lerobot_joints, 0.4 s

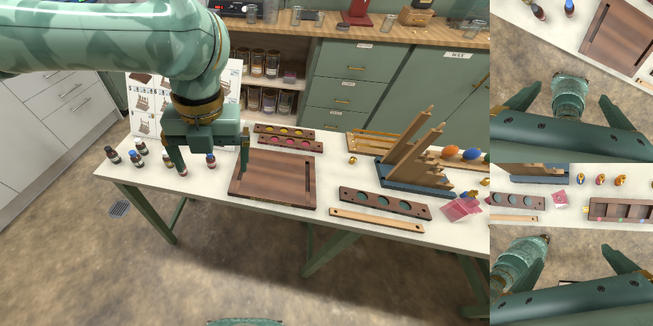R joints -46 74 80 98 147 -149 50, 297 -611 231, 0 3 -100, 5 -100 -3, 110. L joints 117 25 -94 114 138 -106 121, 409 63 233, 0 0 -100, 0 -100 0, 110. Torso joints 269. Base. Head 0 50. Camera 172 0 519, 64 0 -77, 0 -100 0
{"right_j1.pos": -45.8, "right_j2.pos": 73.5, "right_j3.pos": 79.6, "right_j4.pos": 98.3, "right_j5.pos": 146.7, "right_j6.pos": -149.2, "right_j7.pos": 50.4, "right_grip.pos": 100, "left_j1.pos": 116.7, "left_j2.pos": 25.4, "left_j3.pos": -93.6, "left_j4.pos": 113.9, "left_j5.pos": 138.3, "left_j6.pos": -105.8, "left_j7.pos": 121.1, "left_grip.pos": 100, "t1.pos": 268.9, "forward.pos": 0.0, "left.pos": 0.0, "turn_left.pos": 0.0, "pan.pos": 0.0, "tilt.pos": 49.9}

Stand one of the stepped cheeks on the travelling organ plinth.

{"right_j1.pos": -31.2, "right_j2.pos": 73.9, "right_j3.pos": 63.7, "right_j4.pos": 96.0, "right_j5.pos": 145.6, "right_j6.pos": -147.3, "right_j7.pos": 42.5, "right_grip.pos": 100, "left_j1.pos": 116.3, "left_j2.pos": 25.4, "left_j3.pos": -93.7, "left_j4.pos": 113.8, "left_j5.pos": 137.9, "left_j6.pos": -105.6, "left_j7.pos": 120.9, "left_grip.pos": 100, "t1.pos": 271.5, "forward.pos": 0.0, "left.pos": 0.0, "turn_left.pos": 0.0, "pan.pos": 0.0, "tilt.pos": 49.9}
